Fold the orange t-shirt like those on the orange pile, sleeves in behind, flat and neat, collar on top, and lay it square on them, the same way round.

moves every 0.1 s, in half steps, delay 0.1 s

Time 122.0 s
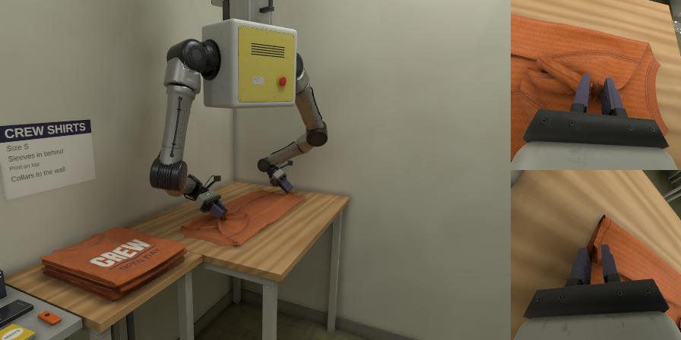C512 R546618687566567467511447416025e574542667 L471613581576553461454502411026e434559522

R494490502506500512500 L494490506504498512500
R492486502510500518500 L492482508508500520500
R488482502513500524500 L490478510513500524500
R486480502515502526500 L486476510515500526500
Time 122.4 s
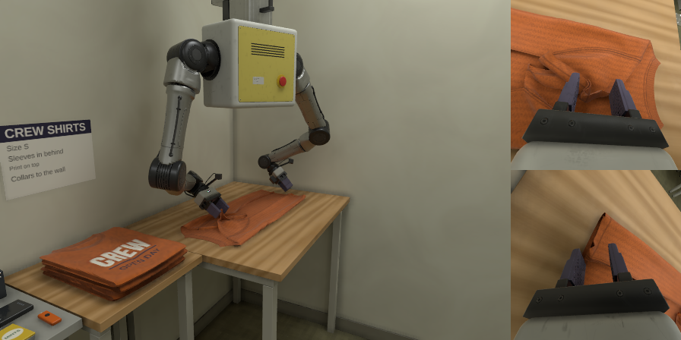C512 R545615687561573469514452414040e578540667 L470611582571560464454501411050e433559521

R488480500515500528500 L486474510515500526500
R488480502515500528500 L486474510515500528500
R488480502513500528500 L486474512515500528500
R486480502513500526500 L486474512513500526500
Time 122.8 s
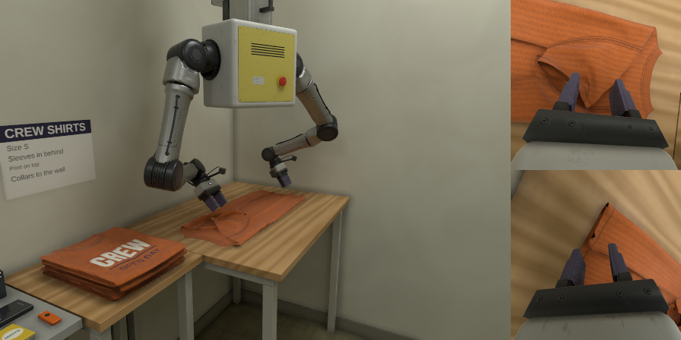C512 R542611688545586478523465409040e587534665 L467606584558576471454501411050e431558517

R486478502515500526500 L484474512513500526500
R486478502515500528500 L484474512515500526500
R488480502513500528500e534476483 L486474512515500526500
R490484502510500522500 L488478510510500522500
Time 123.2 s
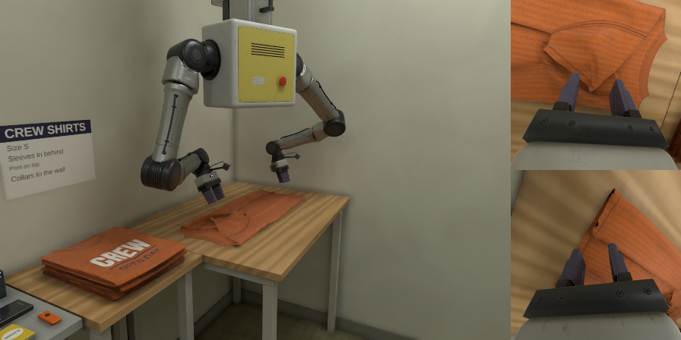C512 R539606688527595487528479406040e594528664 L464600587542588479454501411050e430557516

R490488502508500516500 L490484508508500516500
R494492502 L494492504504500508500
hold
hold
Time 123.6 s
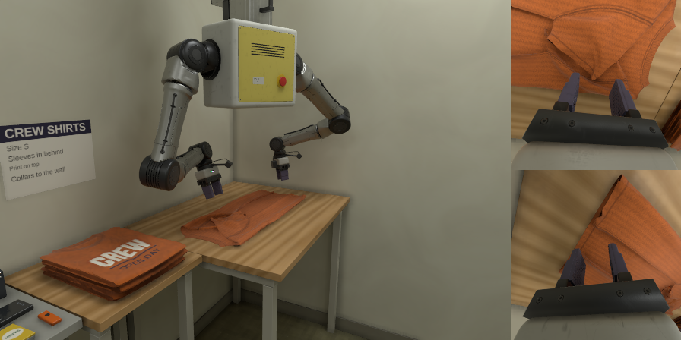C512 R537604689516598492530488406040e599525661 L462597589531594485454501411050e429557516

hold
hold
hold
R502502500
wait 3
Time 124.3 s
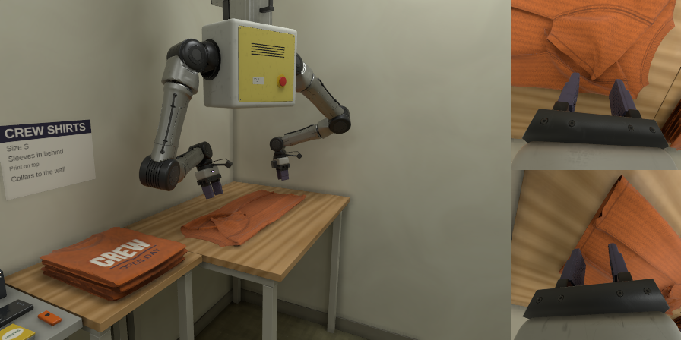C512 R538604689516598492530487406040e599525661 L462597588531594485454501411050e429557516

R500494500 L500496500
R500482500e500482500 L500482500e498482502
R500466502e500464498 L500464500e498464502
R500454502e500454500 L500452502e498454502
R500450500e502452500 L500450500e500456500
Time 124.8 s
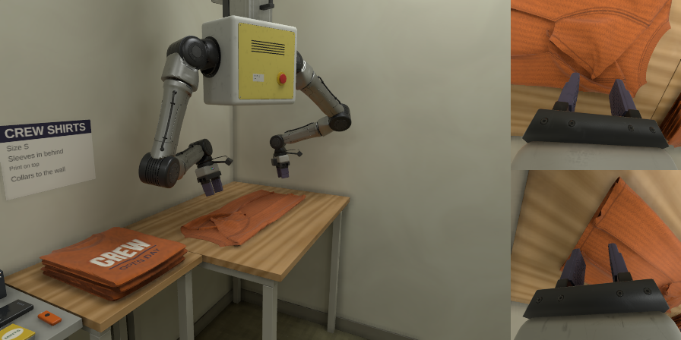C512 R538599689516598492530487406040e599519662 L462592589531594485454501411050e429551516

R500452500e502454500 L500454500e500456500
R500464500e498460498 L500464500e500456500
R500482500e498476496 L500482500e500472500
hold
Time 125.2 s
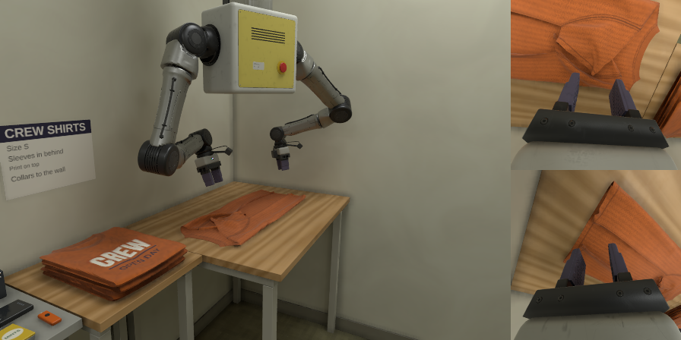C512 R538590689516598492530487406040e599512662 L462583589531594485454501411050e429544516

R500500498
hold
hold
hold
hold
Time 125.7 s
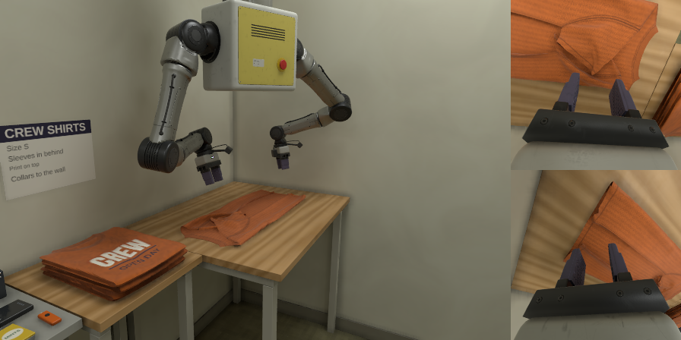C512 R538590689516598492530487406040e599511661 L462583588531594485454501411050e429543516

L498500502502502500500
L498500502504506500500e502500500
L496498502504510500500e506502500
L498498504506514498500e508502498
L496500506508518498500e508500498
